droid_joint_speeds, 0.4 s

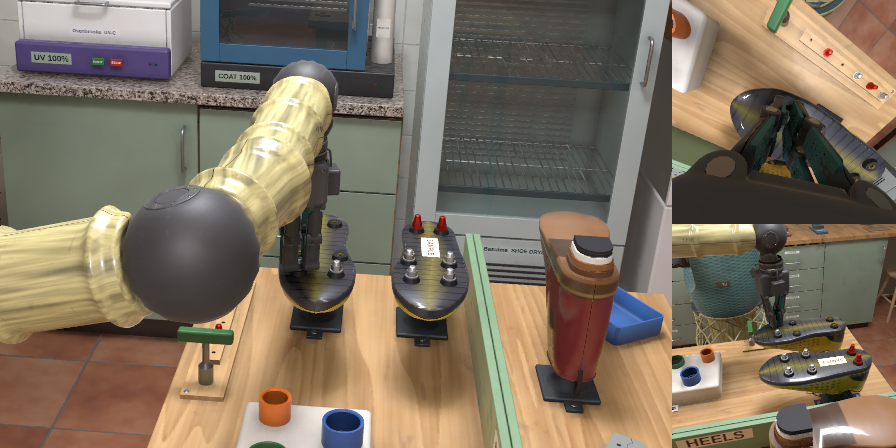R joints 108 15 88 102 -72 -89 -108, 623 154 176, 0 1 -100, -24 97 1, 9. Torso joints 475. Camera 686 -1071 763, -1 92 -40, 100 3 5

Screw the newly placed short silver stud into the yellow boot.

[0.17, -0.02, -0.19, 0.00, 0.13, 0.17, 1.91, 0.95, 0.000]
